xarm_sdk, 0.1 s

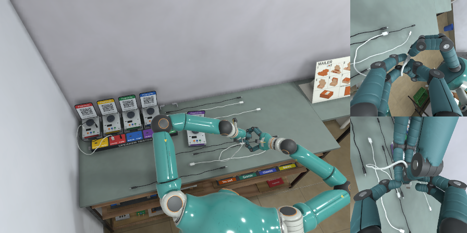R 499 -95 244, 45 70 -55, 77 1 64, 25, tips 0 -22 130, 12 21 131, -12 20 131. L 482 -90 257, 30 -58 -76, -9 -81 59, 0, tips 0 5 144, 12 -11 147, -12 -1 145. Base. Camera -252 160 1388, 59 10 -80, 16 -99 -1
right.set_servo_cartesian([498.6, -95.0, 244.0, 130.8, -32.2, 122.7])
right.set_gripper_position(171)
right.move_thumb(0.0, -22.0, 129.8)
right.move_index(11.5, 20.7, 130.5)
right.move_middle(-11.5, 20.2, 130.7)
left.set_servo_cartesian([482.3, -89.7, 257.4, 142.2, -17.2, 6.5])
left.set_gripper_position(0)
left.move_thumb(0.0, 4.7, 144.3)
left.move_index(11.5, -10.9, 147.0)
left.move_middle(-11.5, -1.1, 144.6)
base.move(0.0, 0.0, 0.0)

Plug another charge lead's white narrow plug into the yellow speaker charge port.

right.set_servo_cartesian([498.2, -93.9, 244.2, 130.9, -32.2, 122.7])
right.set_gripper_position(174)
right.move_thumb(0.0, -21.9, 129.8)
right.move_index(11.5, 21.2, 130.4)
right.move_middle(-11.5, 20.5, 130.8)
left.set_servo_cartesian([482.3, -88.4, 257.5, 142.1, -17.2, 6.6])
left.set_gripper_position(3)
left.move_thumb(0.0, -7.1, 137.8)
left.move_index(11.5, 2.2, 141.8)
left.move_middle(-11.5, 4.4, 141.7)
base.move(0.9, -10.3, 0.0)
